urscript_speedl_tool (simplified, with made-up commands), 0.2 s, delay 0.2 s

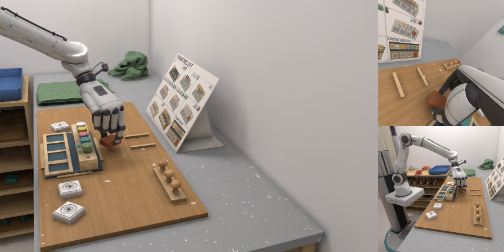R -250 548 1149, 0 100 0, 78 0 -62, 23, tips 21 36 176, 22 98 178, 9 61 91, -14 58 81, -31 59 74. Base. Camera 1416, 2 40 92, 100 -4 0

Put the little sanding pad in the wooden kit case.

speedl(in_tool([-0.179, 0.005, -0.110, 0.01, 0.00, 0.47]), a=5)
rq_move(239)
set_thumb([0.000, 0.000, 0.000])
set_index([0.000, 0.000, 0.000])
set_middle([0.000, 0.006, -0.005])
set_ring([0.002, 0.007, 0.001])
set_little([-0.003, 0.005, -0.003])
set_base([0.000, 0.000, 0.00])
